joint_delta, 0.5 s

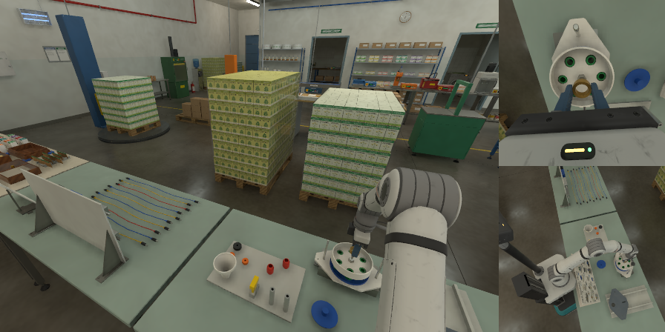R joints 15 44 90 0 46 -88, 638 -155 159, 0 0 -100, -96 29 0, 35. Torso joints 599. Base. Camera 15 164 838, 87 14 -48, 16 -99 0

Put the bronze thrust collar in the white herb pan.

R500509500499489501466 B500500500
